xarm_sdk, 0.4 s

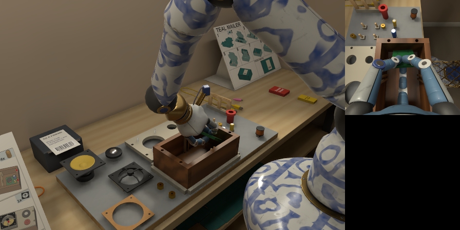R 442 -40 106, 1 -71 -70, -87 34 -36, 5, tips 0 -8 147, 7 3 146, -13 9 147. Base. Camera -30 545 584, 64 -60 -49, -68 -73 0
arm.set_servo_cartesian([442.2, -40.4, 106.3, -152.8, -38.1, -129.2])
arm.set_gripper_position(31)
arm.move_thumb(0.0, -8.2, 146.8)
arm.move_index(7.2, 2.7, 146.1)
arm.move_middle(-13.0, 9.3, 146.9)
base.move(0.0, 0.0, 0.0)

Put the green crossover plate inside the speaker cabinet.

arm.set_servo_cartesian([442.4, -42.6, 86.0, -153.1, -37.8, -128.9])
arm.set_gripper_position(3)
arm.move_thumb(0.0, -3.8, 144.8)
arm.move_index(3.0, 2.1, 143.9)
arm.move_middle(-7.9, 4.2, 144.8)
base.move(0.0, 0.1, 0.0)
